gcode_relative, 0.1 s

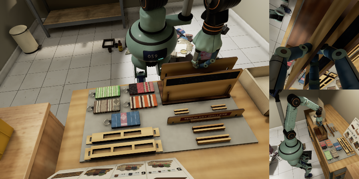R 384 119 170, -2 -2 -100, 100 -1 -2, 0, tips 0 -12 146, 4 4 146, -5 4 146. Base. Camera 845 -143 612, -65 -1 -76, 9 99 -8

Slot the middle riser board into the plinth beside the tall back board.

G91 G1 X0.6 Y-0.2 Z-0.5 A0.2 B-0.1 C0.2 S31.0
